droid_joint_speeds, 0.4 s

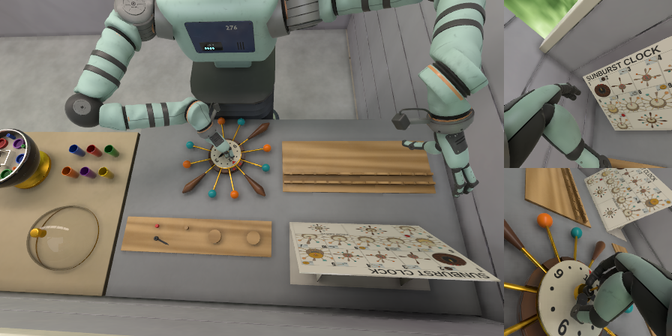R joints 84 43 -101 130 41 -70 104, 357 -13 782, 0 1 -100, 73 69 0, 9, tips 15 23 90, 15 52 91, 6 37 54. L joints 138 98 -120 97 -124 86 -144, 531 478 1101, 0 0 -100, -80 -61 0, 81, tips 13 28 92, 18 -107 92, 4 -108 93. Torso joints 199. Base. Camera 731 146 1619, -35 -7 -93, -4 100 -6

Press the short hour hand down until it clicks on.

[0.04, 0.04, 0.02, 0.06, 0.06, -0.02, 0.00, 0.87, -0.003, 0.005, 0.000, -0.003, 0.004, 0.000, 0.000, -0.003, 0.013, 0.00, 0.00, 0.00, 0.00, 0.00, 0.00, 0.00, 0.00, 0.000, 0.000, 0.000, 0.000, 0.000, 0.000, 0.000, 0.000, 0.000, 0.000, 0.000, 0.000, 0.000]
